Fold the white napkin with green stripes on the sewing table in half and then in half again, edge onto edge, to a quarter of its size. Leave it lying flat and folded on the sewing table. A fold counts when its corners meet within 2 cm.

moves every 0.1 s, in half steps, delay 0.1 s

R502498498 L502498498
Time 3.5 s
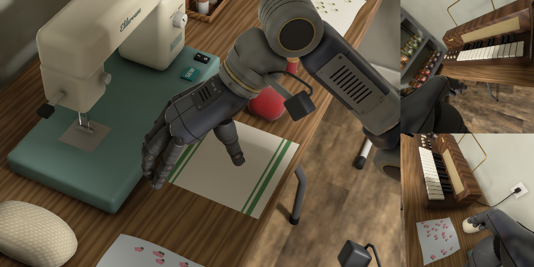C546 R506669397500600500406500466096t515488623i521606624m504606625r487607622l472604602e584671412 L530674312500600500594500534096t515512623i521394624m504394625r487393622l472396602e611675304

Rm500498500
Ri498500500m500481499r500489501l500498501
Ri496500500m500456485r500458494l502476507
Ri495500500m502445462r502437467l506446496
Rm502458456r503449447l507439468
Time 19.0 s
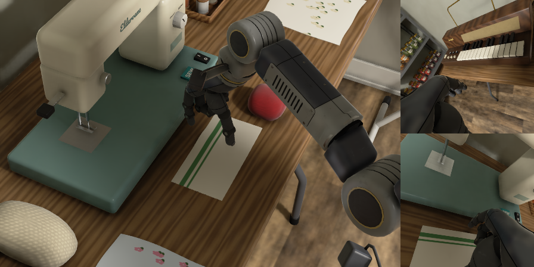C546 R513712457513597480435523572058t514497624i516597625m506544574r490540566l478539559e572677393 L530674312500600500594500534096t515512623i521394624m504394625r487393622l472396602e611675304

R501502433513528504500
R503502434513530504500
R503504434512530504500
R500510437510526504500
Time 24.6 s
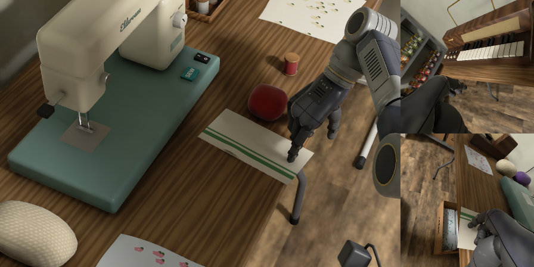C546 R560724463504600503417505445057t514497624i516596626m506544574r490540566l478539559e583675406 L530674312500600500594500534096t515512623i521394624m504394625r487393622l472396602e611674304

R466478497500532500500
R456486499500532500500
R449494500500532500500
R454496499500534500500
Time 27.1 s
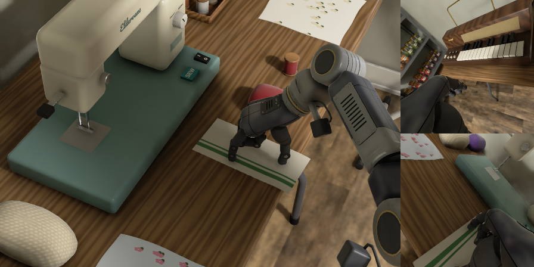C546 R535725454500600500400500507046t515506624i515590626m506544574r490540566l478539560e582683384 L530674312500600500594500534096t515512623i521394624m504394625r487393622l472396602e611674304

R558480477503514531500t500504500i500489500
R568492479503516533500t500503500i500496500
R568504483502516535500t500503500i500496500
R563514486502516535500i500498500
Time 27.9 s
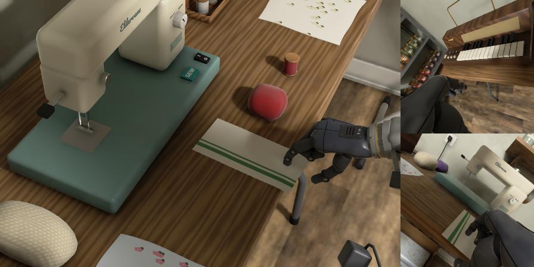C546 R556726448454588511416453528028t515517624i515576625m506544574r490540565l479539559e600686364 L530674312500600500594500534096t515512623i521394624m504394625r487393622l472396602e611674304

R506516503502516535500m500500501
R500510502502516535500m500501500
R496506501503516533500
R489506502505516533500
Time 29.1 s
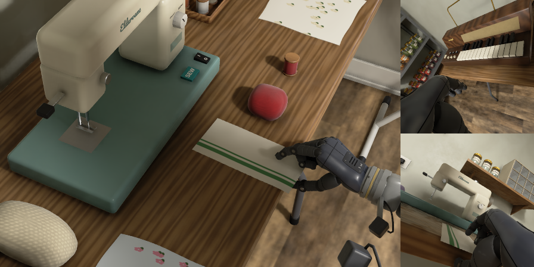C546 R550730452423557529456420540029t515517624i515577626m506544574r491540566l479539559e600686364 L530674312500600500594500534096t515512623i521394624m504394625r487393622l472396602e611674304

R505492497t500505500i500494500
R507488495t500505500i500494500
R507486495t500504500i500494500
R505488495t500504500i500493500
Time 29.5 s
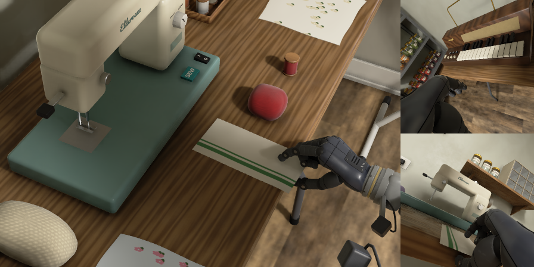C546 R550728451423557529455420540021t515521624i515571626m506544574r491540566l479539559e602686362 L530674312500600500594500534096t515512623i521394624m504394625r487393622l472396602e611674304

R505490497t500504500i500493500
R505492497t500504500i500493500
R505492497t500504500i500493500
R505492495t500504500i501493500
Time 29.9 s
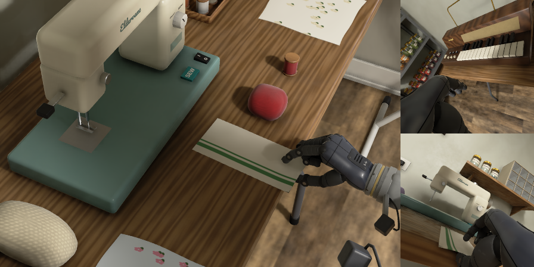C546 R551726450423557529455420540013t515526624i515563626m506544574r491540566l479539559e603685361 L530674312500600500594500534096t515512623i521394624m504394625r487393622l472396602e611674304

R505494495t500505500i501493500
R505496497t500505500i501493500
Rt500505500i501493499
R504498499t500505500i501493498
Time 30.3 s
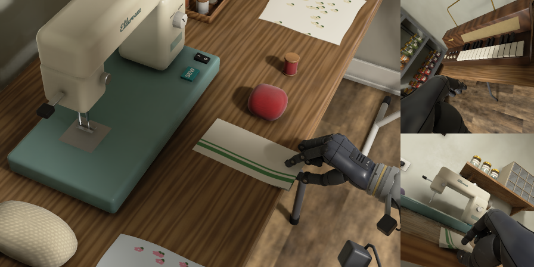C546 R551726450423557529455420540003t515531624i516555626m506544574r491540566l479539559e604685360 L530674312500600500594500534096t515512623i521394624m504394625r487393622l472396602e611674304

Rt500505500i501494498
Rt499505500
Rt500506500
Rt500507500
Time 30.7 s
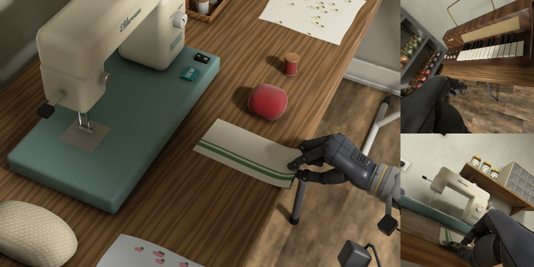C546 R552726450423557529455420540000t515535625i517550625m506544574r491540566l479539559e604685360 L530674312500600500594500534096t515512623i521394624m504394625r487393622l472396602e611674304

Rt500508499
Rt500509499
Rt500507498i500497499r500500499
R502496498498500498500t500507498i500495499m500500498r500500498l500501498
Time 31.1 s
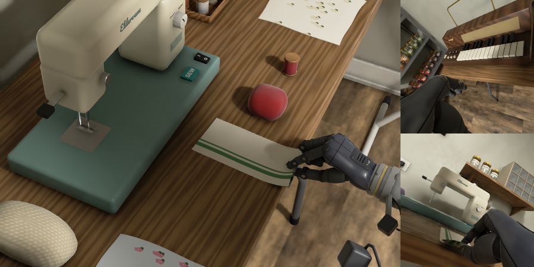C546 R552726450423557529455420540000t515539626i517553626m506544574r491540566l479539559e604685360 L530674312500600500594500534096t515512623i521394624m504394625r487393622l472396602e611674304

R498484500492498487500m500500497r500500497l500500498
R493472503484498473500t501507498m500500497l500500498
R489460506481500467500m500500497r499501498l500500498
R485454508481500467500r499501498
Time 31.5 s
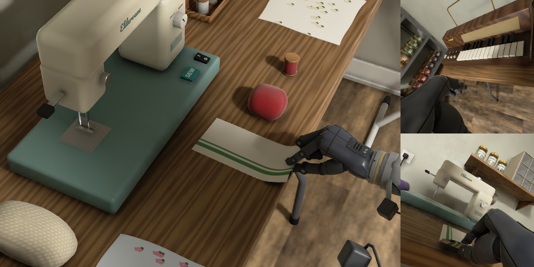C546 R551722450432569523444430545000t515538626i516552626m506544571r491540564l479539557e607684357 L530674312500600500594500534096t515512623i521394624m504394625r487393622l472396602e611674304

R478452513481500469500l500501499
R473452518481500469500
R466454521481500467500
R462460522481500465500
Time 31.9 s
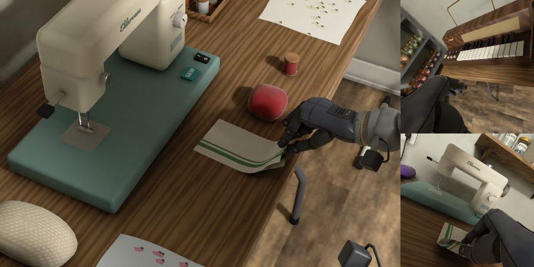C546 R546713453451586511430453553000t515539626i516552626m506544570r490541562l479540556e607685359 L530674312500600500594500534096t515512623i521394624m504394625r487393622l472396602e611674304

R457468525481500465500
R453474529481500467500
R448482530481500467500
R447490530481500465500
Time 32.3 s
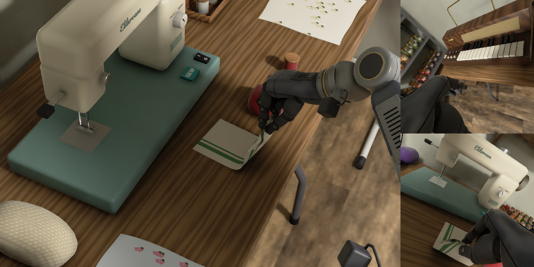C546 R536706458475597498421480558000t515539626i516552626m506544570r490541562l479540556e591685373 L530674312500600500594500534096t515512623i521394624m504394625r487393622l472396602e611674304

R444500531481500465500
R446508532481500465500
R448516530481500467500
R451524528483500467500
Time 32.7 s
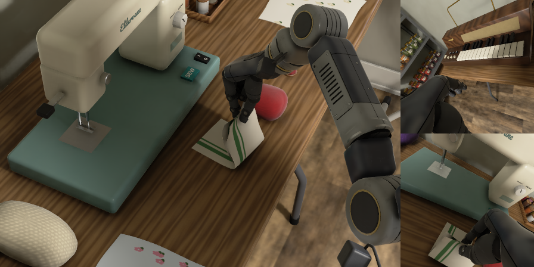C546 R524708465501599483419511558000t515539626i516552626m506544570r490541562l479540556e573678390 L530674312500600500594500534096t515512623i521394624m504394625r487393622l472396602e611674304

R455532525483500467500
R460534522483500467500
R471532516485500469500
R480530511488500474500
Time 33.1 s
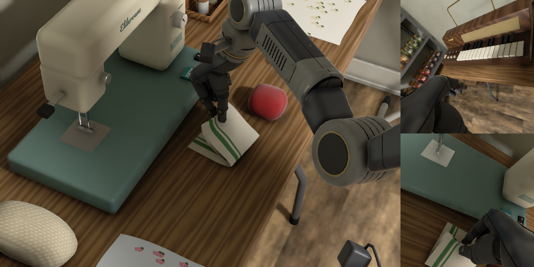C546 R515715470526592469426539555000t515539625i516552626m506544570r490541562l479540556e561666404 L530674312500600500594500534096t515512623i521394624m504394625r487393622l472396602e611675304

R487526506491500480500
R494514501496500489500
R500502498498500498500
hold
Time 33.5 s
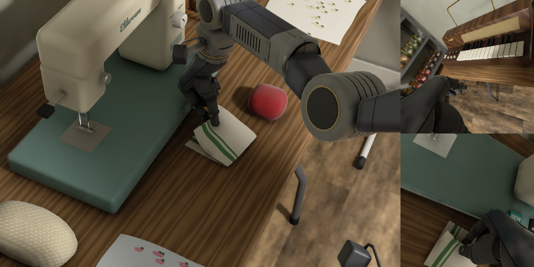C546 R513719471537585464432552552000t515539625i516552626m506544570r490541562l479540556e556654414 L530674312500600500594500534096t515512623i521394624m504394625r487393622l472396602e611675304

hold
hold
R500502498502500502500
R500504498503500507500t500503499i500499500
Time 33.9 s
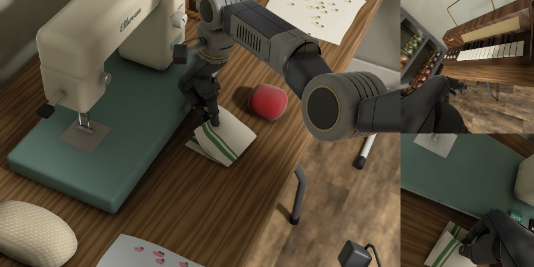C546 R513719471537586464432551552000t515539625i516552626m506544570r490541562l479540556e556654414 L530674312500600500594500534096t515512623i521394624m504394625r487393622l472396602e611675304

R500506498505500509500t500491500i499511501m500500502r500500502l500500501
R500508500505500509500t500481499i498524501m500500504r500499503l501499503
R500508500505500509500t501479499i499524499m500500504
R500506500507500509500r500500502l500499502
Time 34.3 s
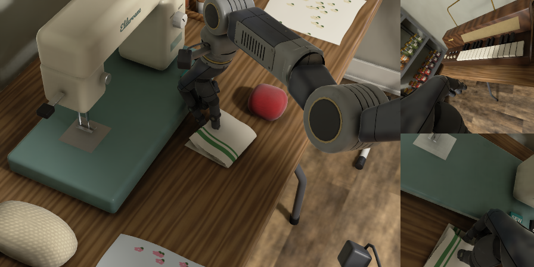C546 R512721472531589467429545554013t515528625i515567628m506544573r490540564l479539558e557657412 L530674312500600500594500534096t515512623i521394624m504394625r487393622l472396602e611675304

R498504500506500511500i500506498l500500501
R496504501506500513500r500500501
R493502503506500513500i500505500
R493496503506500511500
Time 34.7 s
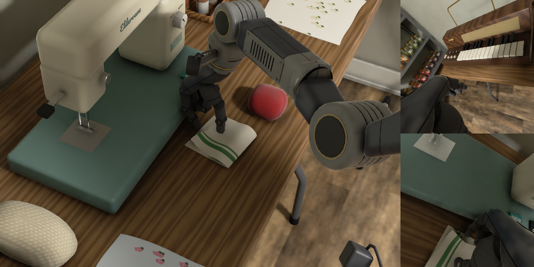C546 R512723472524593471425537555026t515517624i515572625m506544574r490540566l479539559e559662408 L530674311500600500594500534096t515512623i521394624m504394625r487393622l472396602e611675304

R491476503505500507500i500507500
R493456503i499508500
R505448497503500507500
R513446492506500511500i500501500
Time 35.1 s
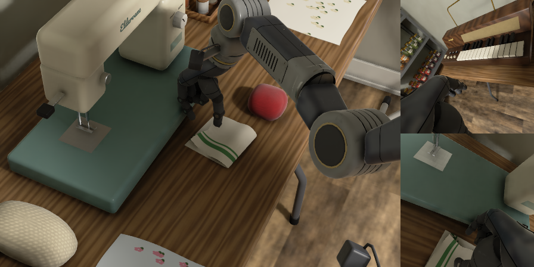C546 R510717473519595474424531557030t515517624i515579625m506544574r490540566l479539559e559663406 L530674312500600500594500534096t515512623i521394624m504394625r487393622l472396602e611674304

R518454489508500515500i500498500
R520462489508500515500i500497500
R513480492505500509500
R505494497
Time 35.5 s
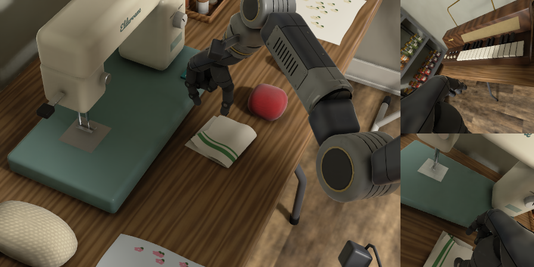C546 R513708471509598480421519558029t515517624i515578625m506544574r490540566l479539559e562669400 L530674312500600500594500534096t515512623i521394624m504394625r487393622l472396602e611675304

hold
hold
R523502494505500497500
R547506487511498494500
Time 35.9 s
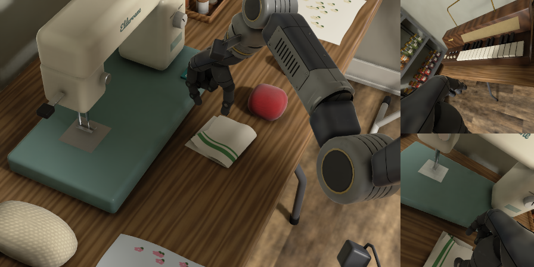C546 R513708471509598480421519558029t515517624i515577625m506544574r490540566l479539559e562669400 L530674312500600500594500534096t515512623i521394624m504394625r487393622l472396602e611675304

R562512482515498492500
R568516479518498491500
R566520480518498489500
R559522483518498489500
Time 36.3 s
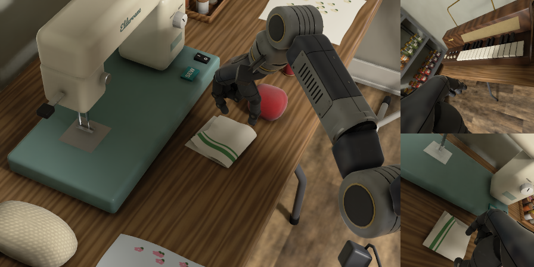C546 R527711467515599492421517559029t515517624i515577625m506544574r490540566l479539559e570677392 L530674312500600500594500534096t515512623i521394624m504394625r487393622l472396602e611675304

R543532487511498492500
R523540494507498497500
R508540499
R500536500
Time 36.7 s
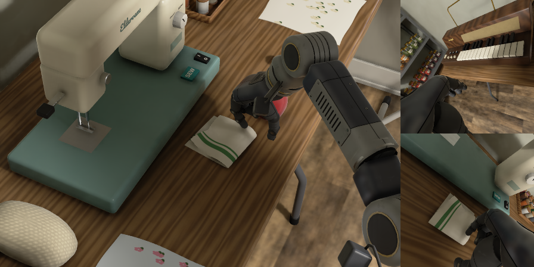C546 R535719466520598501421516560029t515517624i515577625m506544574r490540566l479539559e578681385 L530674312500600500594500534096t515512623i521394624m504394625r487393622l472396602e611674304

R496528499
R496520499
R498510500
R500498498
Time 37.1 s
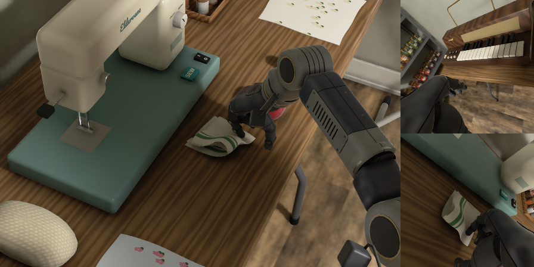C546 R534725466520598501421516560029t515517624i515577625m506544574r490540566l479539559e579682384 L530674312500600500594500534096t515512623i521394624m504394625r487393622l472396602e611674304

R500478498
R494458497
R470454495
R447464491
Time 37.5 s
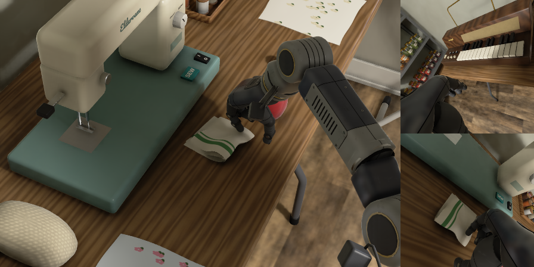C546 R532719466520598501421515560029t515517624i515577625m506544574r490540566l479539559e578681385 L530674312500600500594500534096t515512623i521394624m504394625r487393622l472396602e611674304

R439478490
R443488491
R451494492
R461496494
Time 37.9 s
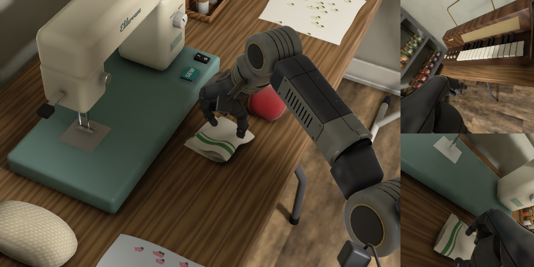C546 R519715464520598501421516560029t515517624i515577625m506544574r490540566l479539559e572679387 L530674312500600500594500534096t515512623i521394624m504394625r487393622l472396602e611674304

R478496496
hold
hold
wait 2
R506496499502486502500t499495500i500504500
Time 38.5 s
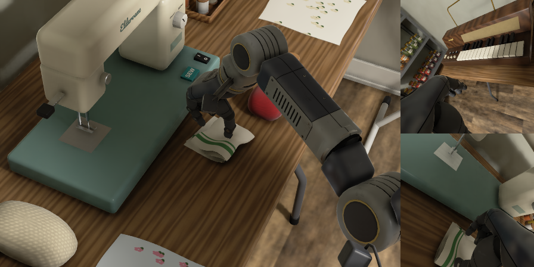C546 R515715463520598501421516560029t515517624i515577625m506544574r490540566l479539559e569677388 L530674312500600500594500534096t515512623i521394624m504394625r487393622l472396602e611675304

R511494498501470504500
R513494496503464505500t500496500
R511492498503464505500
R511492498501464504500
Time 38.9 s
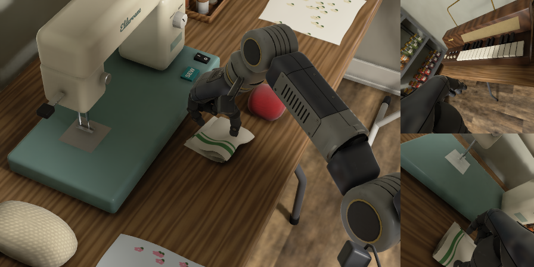C546 R516715463517598505412513545035t515513624i515580625m506544574r490540566l479539559e571678388 L530674312500600500594500534096t515512623i521394624m504394625r487393622l472396602e611675304

R511492498501462506500
R511494498503464507500
R511496498503464507500
R511496498503464505500
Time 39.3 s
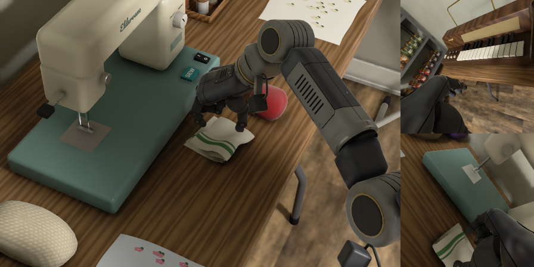C546 R517713463511599511402509519035t515512624i515581625m506544574r490540566l479539559e573678390 L530674312500600500594500534096t515512623i521394624m504394625r487393622l472396602e611674304

R512496498503464505500
R512498498501464504500
R512498498501464504500
R512498498501464506500
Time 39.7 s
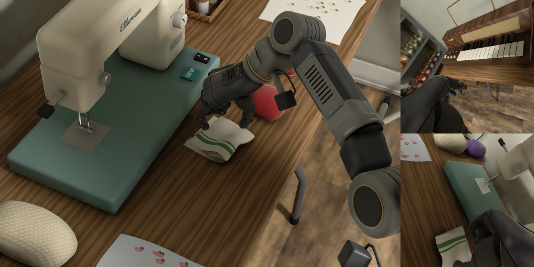C546 R519713463504599515401505491035t515512624i515581625m506544574r490540566l479539559e574677394 L530674312500600500594500534096t515512623i521394624m504394625r487393622l472396602e611674304

R510498500503464507500
R510500500503464505500
R512502498503464505500
R512502498501464504500
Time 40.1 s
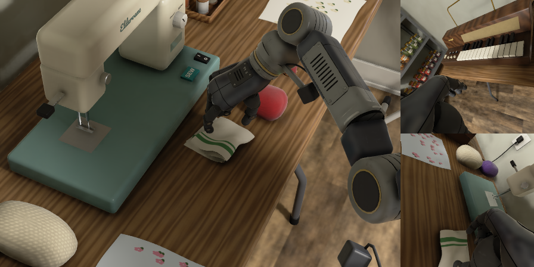C546 R521713463495598517407502464035t515512624i515581625m506544574r490540566l479539559e574676398 L530674312500600500594500534096t515512623i521394624m504394625r487393622l472396602e611674304

R512502498501464504500
R512500500503466507500
R510500500503466507500
R510500500501464504500
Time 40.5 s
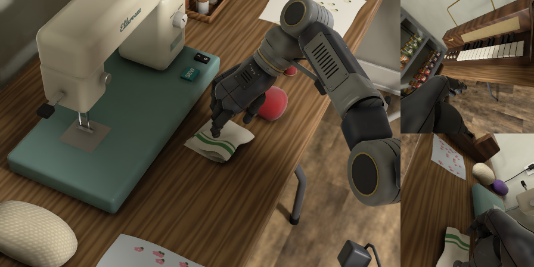C546 R523714463487598517420499440035t515512624i515581625m506544574r490540566l479539559e574673403 L530674312500600500594500534096t515512623i521394624m504394625r487393622l472396602e611674304

R512502500501466504500
R508500499502480502500
hold
hold
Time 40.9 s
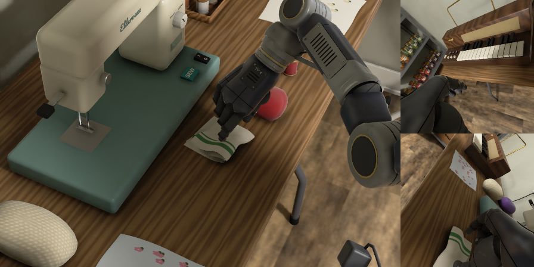C546 R524715463480597514435498424035t515512624i515581625m506544574r490540566l479539559e574671408 L530674312500600500594500534096t515512623i521394624m504394625r487393622l472396602e611675304

R503512496
R503526496
R503530496500502500500
R502524498
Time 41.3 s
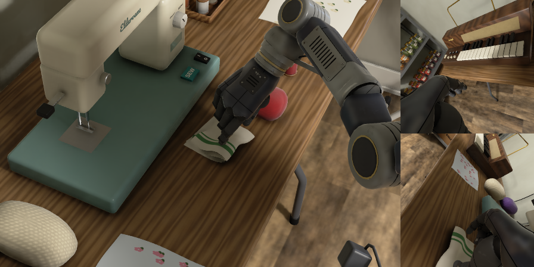C546 R524718463481597514435498424035t515512624i515581625m506544574r490540566l479539559e574671408 L530674312500600500594500534096t515512623i521394624m504394625r487393622l472396602e611675304

R500522500
R498518500
hold
hold
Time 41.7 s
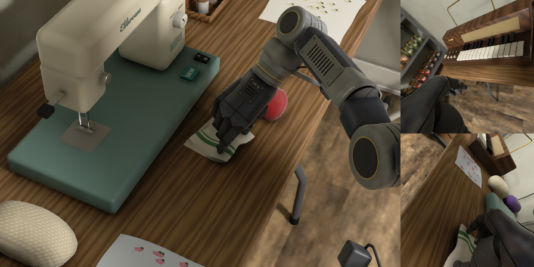C546 R524723463481597514435498424035t515512624i515581625m506544574r490540566l479539559e575671408 L530674312500600500594500534096t515512623i521394624m504394625r487393622l472396602e611675304

R502498498
hold
R502500500t500497500i500504500
R502504502500498500500t500496500
R501508504500494500500t500497500
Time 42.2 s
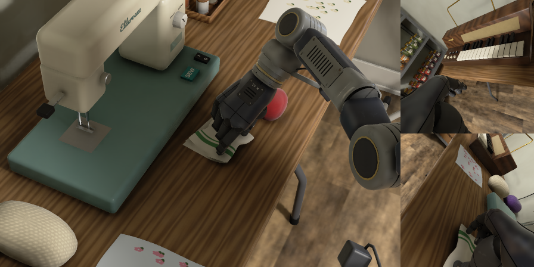C546 R524723463481597514435498424036t515512624i515581625m506544574r490540566l479539559e575671408 L530674312500600500594500534096t515512623i521394624m504394625r487393622l472396602e611675304

R497510504500490502500
R495512503500488502500
R496510501500490500500
R500508500500494500500
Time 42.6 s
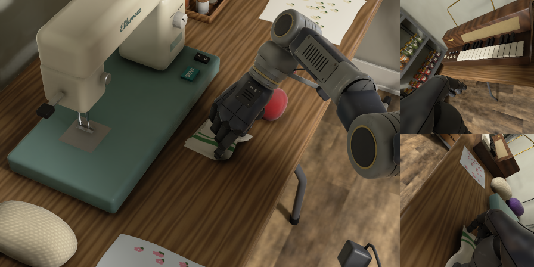C546 R523726464479597513440498420040t515509624i515584625m506544574r490540566l479539559e574668411 L530674312500600500594500534096t515512623i521394624m504394625r487393622l472396602e611674304

R502506500500496500500
hold
R500506498
hold
